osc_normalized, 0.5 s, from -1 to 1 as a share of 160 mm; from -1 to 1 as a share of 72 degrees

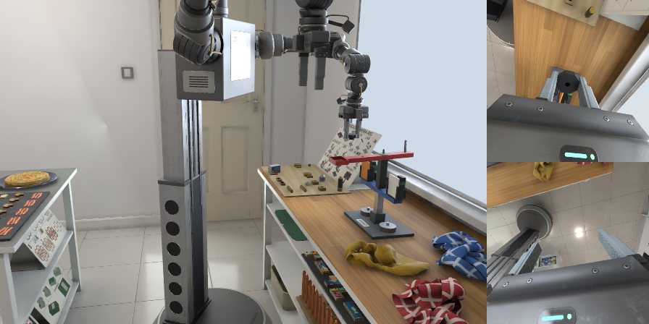R 460 -420 558, 0 0 -100, 48 -88 0, 110. L 527 257 303, -1 0 -100, 84 54 -1, 38. Base. Camera 630 -1441 629, -31 92 -26, 95 32 0

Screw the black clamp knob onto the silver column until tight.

[0.000, 0.000, 0.000, 0.000, 0.000, 0.000, -1.00, 0.460, -0.588, 0.113, 0.001, 0.000, 0.186, 0.98, 0.000, 0.000, 0.000]
